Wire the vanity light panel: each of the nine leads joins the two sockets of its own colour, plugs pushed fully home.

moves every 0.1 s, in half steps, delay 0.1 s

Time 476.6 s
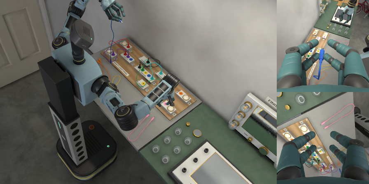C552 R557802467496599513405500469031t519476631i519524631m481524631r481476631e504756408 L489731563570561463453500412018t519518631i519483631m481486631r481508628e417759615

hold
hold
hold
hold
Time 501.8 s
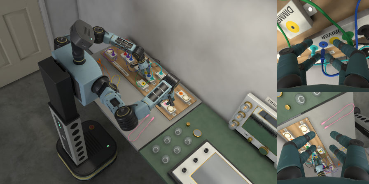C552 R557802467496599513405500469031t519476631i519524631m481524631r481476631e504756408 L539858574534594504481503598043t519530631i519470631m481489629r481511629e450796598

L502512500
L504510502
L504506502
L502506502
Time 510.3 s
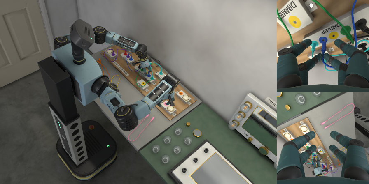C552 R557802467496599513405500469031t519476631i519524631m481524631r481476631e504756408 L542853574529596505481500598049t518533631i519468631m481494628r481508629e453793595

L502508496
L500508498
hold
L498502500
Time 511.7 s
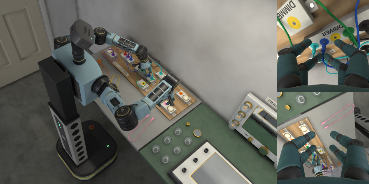C552 R557802467496599513405500469031t519476631i519524631m481524631r481476631e504756408 L542856573529596505481500598049t518533631i519468631m481494628r481508629e453795594

hold
L496504502m500512494
Lr500487495
Lm500513494
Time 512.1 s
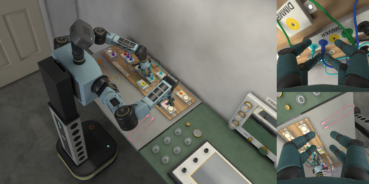C552 R557802467496599513405500469031t519476631i519524631m481524631r481476631e504756408 L541856574529596505481500598049t518533631i519468631m481494628r481508629e453795595

hold
Lt500499500i500501500m500493501r500507501
L498498500t500502500i500498500m500463502r500534501
L498496502500500500500m500458500r500539499
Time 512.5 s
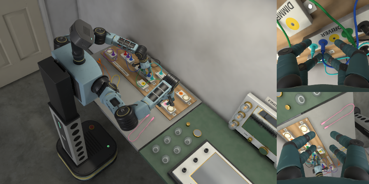C552 R557802467496599513405500469031t519476631i519524631m481524631r481476631e504756408 L541856574529596505481500598049t518533631i519468631m481492629r481510630e453795595

Lm500470500r500528499
Li500498500m500493500r500507500
L496500500m500505501r500496501
L496506500r500494501
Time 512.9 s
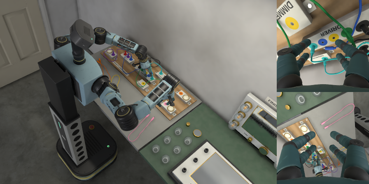C552 R557802467496599513405500469031t519476631i519524631m481524631r481476631e504756408 L542856574529596505481500598052t518534631i519466631m481458630r481541630e453795595

L498510500
L498512500m500502500
hold
Lr500499500
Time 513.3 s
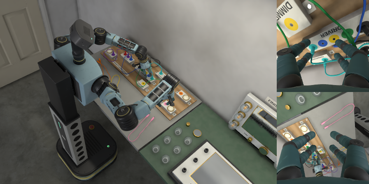C552 R557802467496599513405500469031t519476631i519524631m481524631r481476631e504756408 L542858574529596505481500598053t518535631i519465631m481464631r481536631e453795594

hold
hold
Lm500513500r500487500
Lm500516499r500484499
Lm500519497r500482497
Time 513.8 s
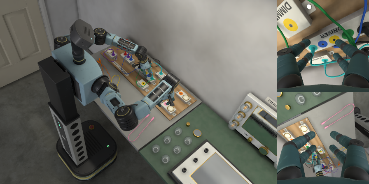C552 R557802467496599513405500469031t519476631i519524631m481524631r481476631e504756408 L542858574529596505481500598053t518535631i519465631m481473631r481527631e453796594

Lm500518496r500482496
Lm500516495r500484496
Lm500515496r500486496
Lm500513496r500487496
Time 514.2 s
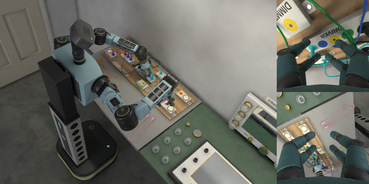C552 R557802467496599513405500469031t519476631i519524631m481524631r481476631e504756408 L542858574529596505481500598053t518535631i519465631m481490627r481511628e453796594

Lm500512496r500488496
hold
Lm500509496
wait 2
Lt500503500i500497500m500469504r500531504
L498498502m500467504r500532504
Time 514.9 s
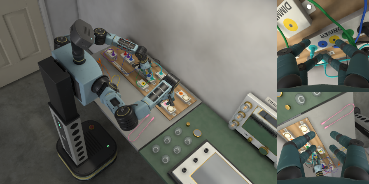C552 R557802467496599513405500469031t519476631i519524631m481524631r481476631e504756408 L542858574529596505481500598053t518535631i519465631m481494627r481506628e453796594

Lm500470503r500530503
Lr500515500
L498500500
L500502500
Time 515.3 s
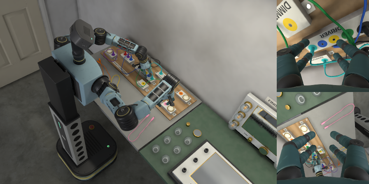C552 R557802467496599513405500469031t519476631i519524631m481524631r481476631e504756408 L542858575529596505481500598058t518537631i519463631m481464631r481536631e453796594

hold
L498502500
hold
hold
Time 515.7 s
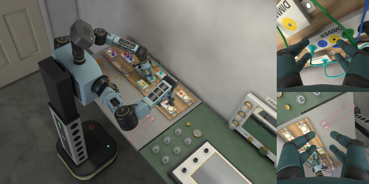C552 R557802467496599513405500469031t519476631i519524631m481524631r481476631e504756408 L542859574529596505481500598059t518537631i519463631m481462631r481537631e453796594

hold
L496486500500500502500t500494500i500506500m500506500r500494500
L496470500500500504500t500488500i500512500m500512500r500488500
L496444500498498506500t500488500i500512500m500512500r500488500
L492422502498496510500t500496500i500504500m500504500r500496500
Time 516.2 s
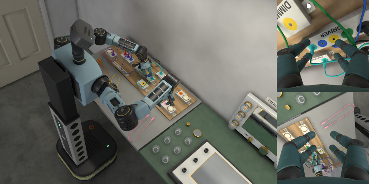C552 R557802467496599513405500469031t519476631i519524631m481524631r481476631e504756408 L542857575528596505481500598049t518532631i519467631m481466631r481533631e453795594

L478408510496492514500t500491498i500515497m500514497r500486497
L460406516496486518500t500497500i500504500m500504500r500496500e494452512
L438424527494480520500t500490497i500516495m500515496r500484495e484456526
L420446533494476522500t500501501i500500501m500499501r500501501
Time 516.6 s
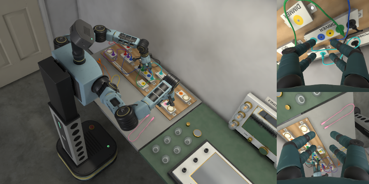C552 R557802467496599513405500469031t519476631i519524631m481524631r481476631e504756408 L539843576521598505477500597027t519522630i519479630m481478630r481522630e454789595

L410474539492472522500i500497501r500503501
L410494541492472522500
L426516535492476520500
L446530525494482516500
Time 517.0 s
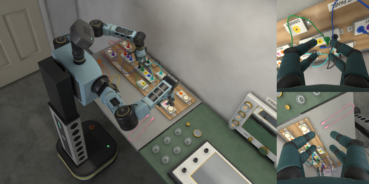C552 R557802467496599513405500469031t519476631i519524631m481524631r481476631e504755408 L523836583507600503460500592028t519523631i519478631m481478631r481522631e445785604

L468534512494490512500
L484528504
hold
L496508500
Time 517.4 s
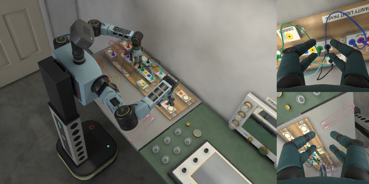C552 R557802467496599513405500469031t519476631i519524631m481524631r481476631e504756408 L518841585501600500455500589029t519523631i519477631m481478631r481523631e444788605

hold
hold
hold
L494510502
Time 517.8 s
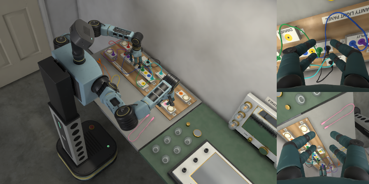C552 R557802467496599513405500469031t519476631i519524631m481524631r481476631e504755408 L518842585500600500455500589029t518523631i519477631m481478631r481523631e444788605

L490522502500498500500
L484542502500496500500
L480558502500494500500
L480570502500494500500
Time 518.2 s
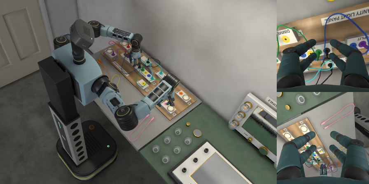C552 R557802467496599513405500469031t519476631i519524631m481524631r481476631e504755408 L516849585500600500453500588029t518523631i519477631m481478631r481523631e442791606

L480574500500494500500e488528504
L484574500
L486572500
L490564500
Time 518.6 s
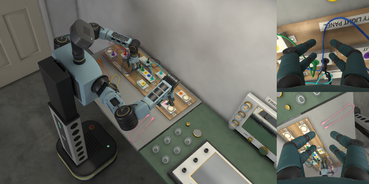C552 R557802467496599513405500469031t519476631i519524631m481524631r481476631e504756408 L514860585500600500451500587030t518523631i519477631m481478631r481523631e441795607

L492556500
L496540500500498498500
L498526500
L498512500
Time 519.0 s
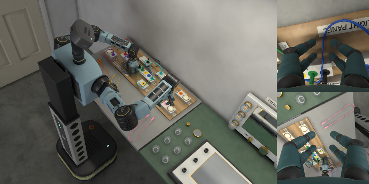C552 R557802467496599513405500469031t519476631i519524631m481524631r481476631e504756408 L513870585500600500450500587030t519523631i519477631m481478631r481523631e441800606

hold
hold
hold
Lm500508500r500492500
Lm500517495r500483495
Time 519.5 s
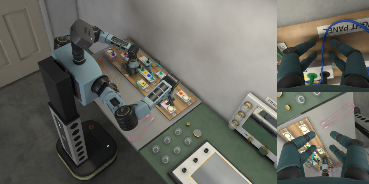C552 R557802467496599513405500469031t519476631i519524631m481524631r481476631e504756408 L513870585500600500450500587030t519523631i519477631m481478631r481522631e440801605

Lm500517495r500483495
Lm500516494r500483494
Lm500514495r500486495
Lm500510496
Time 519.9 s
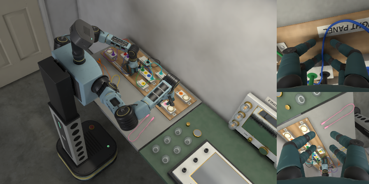C552 R557802467496599513405500469031t519476631i519524631m481524631r481476631e504756408 L513870585500600500450500587030t518523631i519477631m481494627r481506627e440801606

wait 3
L498492500
L500486500
L500472500
L502458498
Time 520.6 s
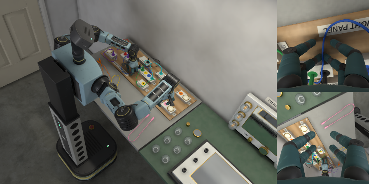C552 R557802467496599513405500469031t519476631i519524631m481524631r481476631e504756408 L513869585500600500450500587030t519523631i519477631m481494627r481506628e440800606

L504440498
L506426498
L508414498500502500500e514458500
L510404498
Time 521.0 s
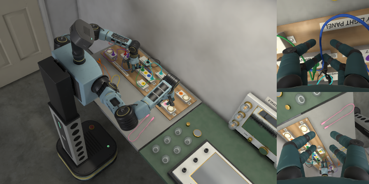C552 R557802467496599513405500469031t519476631i519524631m481524631r481476631e504756408 L515859585500600500450500587030t518523631i519477631m481494627r481506628e441797606

L510400498
L510400498500502500500
L510400498
L508400498500504500500
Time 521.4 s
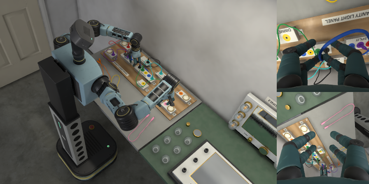C552 R557802467496599513405500469031t519476631i519524631m481524631r481476631e504756408 L517840585500600500451500587030t519523631i519477631m481494627r481506628e443787606

L504400498500504500500
L498402496500506500500e512448490
L490412494500506500500
L482428492500506500500
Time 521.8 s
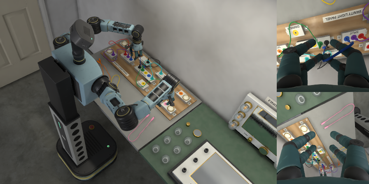C552 R557802467496599513405500469031t519476631i519524631m481524631r481476631e504756408 L518825584500600500453500589030t518523631i519477631m481494627r481506628e444781605

L480448492500506500500
L482466492
L488480494500502502500
hold
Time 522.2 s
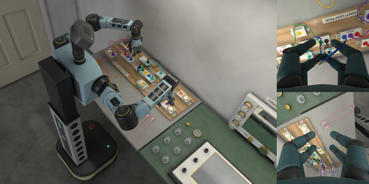C552 R557802468495599513405500469031t519476631i519524631m481524631r481476631e503756408 L515817583501600499457501590032t518525632i519477631m481494627r481506628e443777606

hold
hold
hold
hold
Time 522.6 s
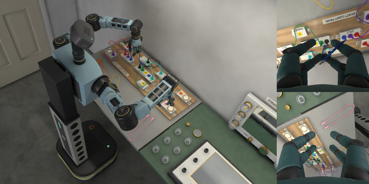C552 R557802467496599513405500469031t519476631i519524631m481524631r481476631e503756408 L515816583500600499457501590032t518525632i519477631m481494627r481506628e443776606

hold
hold
hold
hold
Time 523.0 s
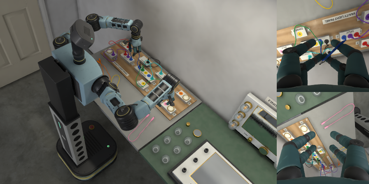C552 R557802467496599513405500469031t519476631i519524631m481524631r481476631e503756408 L515816583500600499457501590031t518525632i519477631m481494627r481506628e443776606

hold
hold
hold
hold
